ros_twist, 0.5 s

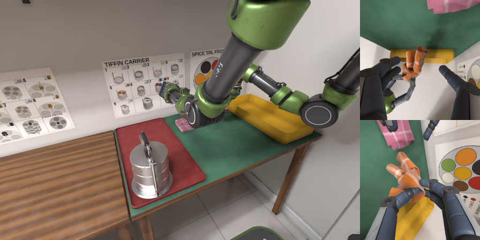R 593 -85 198, 73 -13 -67, 66 -12 75, 0, tips 0 -6 143, 12 7 144, -12 8 145. L 649 21 161, -22 -80 -56, 96 -26 0, 79, tips 0 49 146, 12 -47 147, -12 -47 147. Base. Camera -114 466 570, 80 -33 -50, -40 -92 -4

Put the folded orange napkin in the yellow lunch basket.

right_twist: {linear: {x: 0.000, y: 0.000, z: 0.000}, angular: {x: 0.00, y: 0.00, z: 0.00}}
right_gripper: {position: 0.000}
right_thumb: {thumb_x: 0.000, thumb_y: 0.000, thumb_z: 0.000}
right_index: {index_x: 0.000, index_y: 0.000, index_z: 0.000}
right_middle: {middle_x: 0.000, middle_y: 0.000, middle_z: 0.000}
left_twist: {linear: {x: -0.040, y: -0.064, z: -0.024}, angular: {x: 0.16, y: -0.05, z: -0.07}}
left_gripper: {position: 0.080}
left_thumb: {thumb_x: 0.000, thumb_y: 0.000, thumb_z: 0.000}
left_index: {index_x: 0.000, index_y: 0.000, index_z: 0.000}
left_middle: {middle_x: 0.000, middle_y: 0.000, middle_z: 0.000}
cmd_vel: {linear: {x: 0.000, y: 0.000}, angular: {z: 0.000}}
